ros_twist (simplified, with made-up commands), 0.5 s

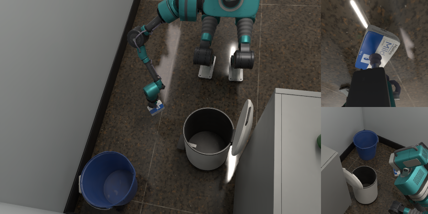R 421 -361 157, 2 1 -100, -24 -97 -2, 0. Camera 1072 -13 1546, -42 -20 -89, -19 97 -13

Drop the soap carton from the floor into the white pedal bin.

twist: {linear: {x: 0.106, y: 0.088, z: 0.181}, angular: {x: 0.04, y: -0.02, z: -0.03}}
gripper: {position: 0.000}
